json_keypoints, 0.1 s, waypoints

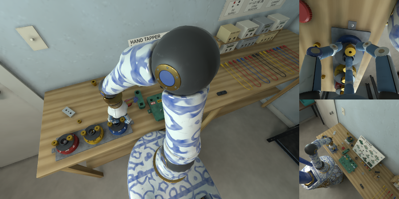R 334 148 81, 1 0 -100, -92 39 -1, 35, tips 0 -26 147, 22 13 147, -22 12 146. Base. Head -22 55. Camera 7 124 676, 53 -21 -82, -37 -93 0
{"arm": {"points": [333.3, 147.7, 200.6, 359.9, 137.1, 80.8, 309.0, 158.6, 80.3], "thumb": [0.0, -25.6, 146.6], "index": [22.4, 12.7, 146.5], "middle": [-22.3, 12.5, 146.2]}, "base": [0.0, 0.0, 0.000], "head": [-0.382, 0.959]}

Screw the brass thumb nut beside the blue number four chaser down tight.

{"arm": {"points": [333.3, 147.6, 200.4, 359.6, 137.1, 80.6, 309.5, 158.5, 80.1], "thumb": [0.0, -23.1, 146.6], "index": [20.4, 11.7, 146.5], "middle": [-20.3, 11.5, 146.2]}, "base": [0.0, -0.3, 0.000], "head": [-0.379, 0.960]}
